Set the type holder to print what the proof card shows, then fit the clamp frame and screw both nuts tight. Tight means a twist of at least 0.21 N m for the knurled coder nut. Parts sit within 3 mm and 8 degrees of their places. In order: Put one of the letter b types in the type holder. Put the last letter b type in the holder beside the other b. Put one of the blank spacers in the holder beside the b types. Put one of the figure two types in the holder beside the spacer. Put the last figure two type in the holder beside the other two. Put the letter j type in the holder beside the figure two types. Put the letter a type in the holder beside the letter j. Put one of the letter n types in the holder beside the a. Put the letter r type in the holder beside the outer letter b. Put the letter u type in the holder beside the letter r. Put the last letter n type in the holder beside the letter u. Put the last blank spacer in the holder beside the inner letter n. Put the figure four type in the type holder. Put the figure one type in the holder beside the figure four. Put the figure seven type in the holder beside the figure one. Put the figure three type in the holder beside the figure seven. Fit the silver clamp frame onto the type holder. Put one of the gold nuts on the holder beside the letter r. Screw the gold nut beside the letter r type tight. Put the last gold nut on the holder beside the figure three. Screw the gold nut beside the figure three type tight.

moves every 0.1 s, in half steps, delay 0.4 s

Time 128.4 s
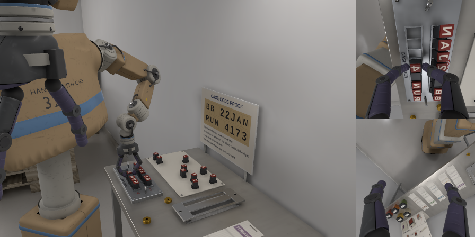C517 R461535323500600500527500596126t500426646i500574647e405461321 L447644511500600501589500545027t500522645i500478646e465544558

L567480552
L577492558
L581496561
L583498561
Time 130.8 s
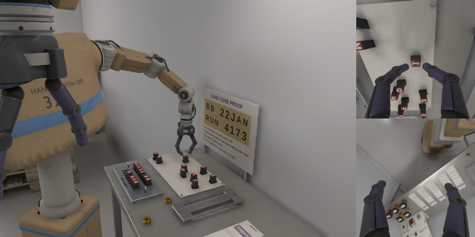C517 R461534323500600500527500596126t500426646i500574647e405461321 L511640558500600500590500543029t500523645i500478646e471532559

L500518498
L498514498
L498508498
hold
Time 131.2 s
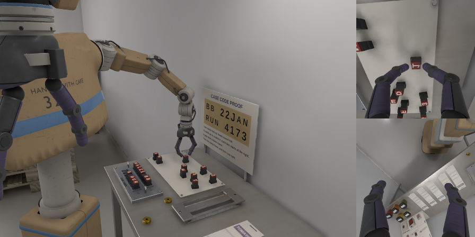C517 R461534323500600500527500596126t500426646i500574647e405461321 L511644558500600500590500543029t500523645i500478646e472534558

L496498499
hold
hold
Lt500496500i500504500
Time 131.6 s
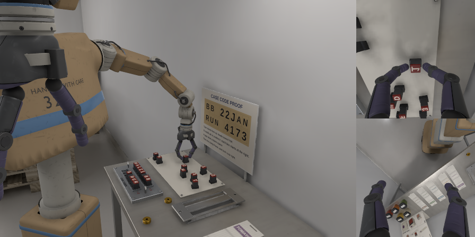C517 R461534323500600500527500596126t500426646i500574647e405461321 L511647558500600500590500543029t500523645i500478646e472536556

L498496498500502500500
Li500504500
Lt500497500i500504500
Lt500497500i500504500
Lt500496500i500504500
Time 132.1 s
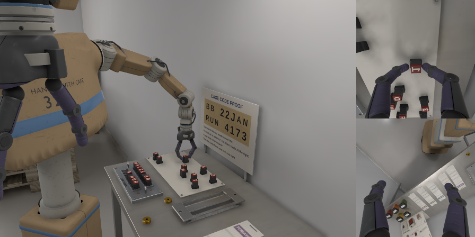C517 R461534323500600500527500596126t500426646i500574647e405461321 L510647558500600500590500543023t500520645i500480646e472536556

Lt500497499i500506498
Lt500493497i500513495
L498494498t500488495i500519492
L498478498
L495458497t500488495i500518492
L482440489
L463432479
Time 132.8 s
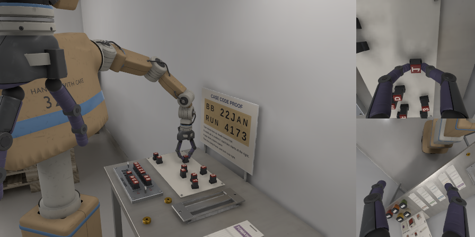C517 R461534323500600500527500596126t500426646i500574647e405461321 L510646558500600500590500543017t500517645i500484646e472536556

L437454461500498500500
L414478448
L405494441
L403498440
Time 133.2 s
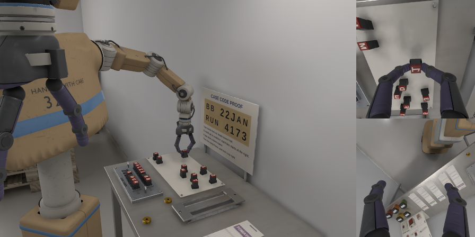C517 R461534323500600500527500596126t500426646i500574647e405461321 L507636556500600500590500543016t500517645i500484646e467528563

L401498440498498500500
L398498438
L401498440
L401498440
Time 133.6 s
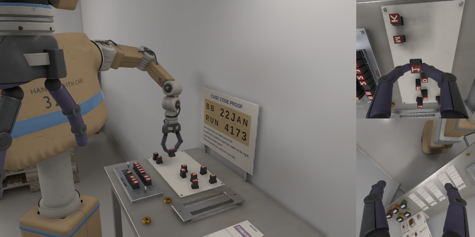C517 R461534323500600500527500596126t500426646i500574647e405461321 L488633544500600501590499543016t500517645i500484646e458524568

L405498441
L405498441500498500500
L412500446498498500500
L421506452e522538479
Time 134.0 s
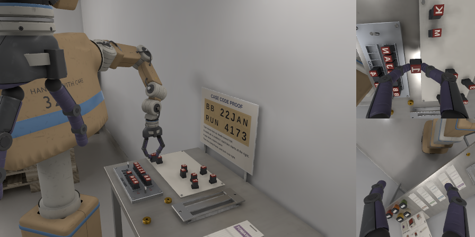C517 R461534323500600500527500596126t500426646i500574647e405461321 L467633530501600500590499544016t500517645i500484646e455525569

L445520468e520538480
L470532483
L484530493
L496522499
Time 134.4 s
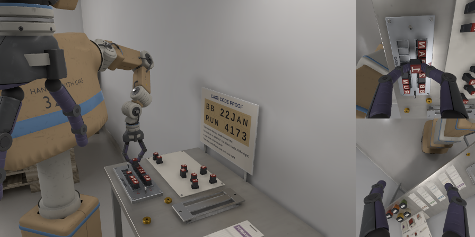C517 R461535323500600500527500596126t500426646i500574647e405461321 L448634518500600500589500545016t500517645i500484646e458532566

L498510500
hold
hold
hold
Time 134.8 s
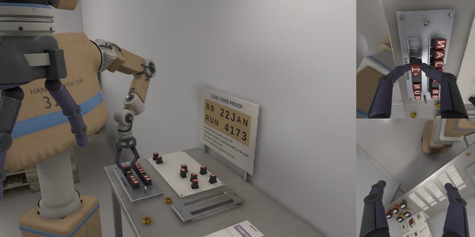C517 R461535323500600500527500596126t500426646i500574647e405461321 L444641516500600500589500545016t500517645i500484646e460538564

L498500500
hold
L498504500
L496506501
L496506501
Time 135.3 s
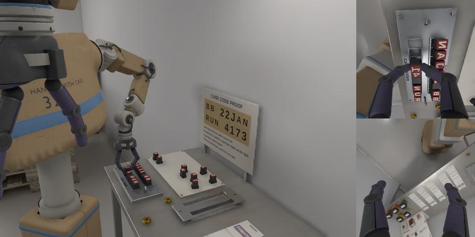C517 R461534323500600500527500596126t500426646i500574647e405461321 L444641516500600500589500545016t500517645i500484646e460538564

L498506500
L498508498
L498506498
L498502500502500500500
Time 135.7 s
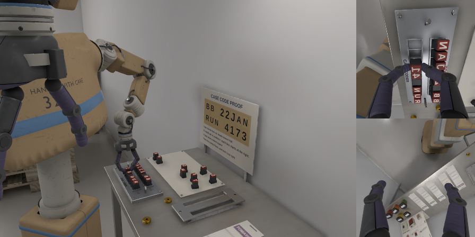C517 R461535323500600500527500596126t500426646i500574647e405461321 L444643516500600500589500545016t500517645i500484646e460539563

hold
hold
Lt500491497i500514495
Lt500497499i500505499
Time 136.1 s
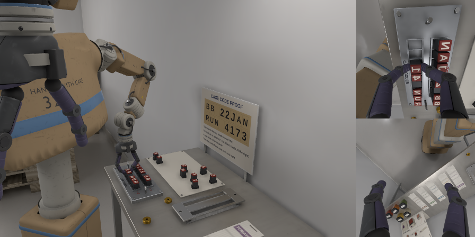C517 R461534323500600500527500596126t500426646i500574647e405461321 L444644516500600500589500545016t500517645i500484646e461540563

Lt500501500i500499500
Lt500503500i500497500
Lt500504500i500496500
hold
Lt500501500i500497500
Lt500501500
L498494500i500498500
